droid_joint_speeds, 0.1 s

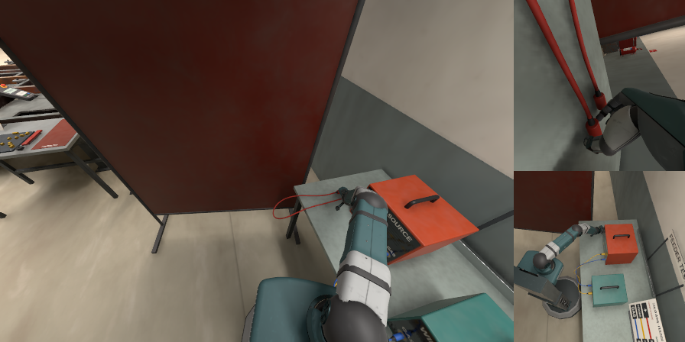R joints 19 87 57 -13 -51, 752 -259 822, 19 -56 -80, 94 33 0, 21, tips 16 22 124, 15 71 125, 6 44 74. Torso joints 797. Base. Camera 18 188 1749, 67 13 -73, 19 -98 0

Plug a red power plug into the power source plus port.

[0.00, -0.01, 0.01, -0.01, 0.00, 0.78, 0.000, 0.000, 0.000, 0.000, 0.000, 0.000, 0.000, 0.000, 0.000, 0.000, 0.000, 0.000, 0.00]
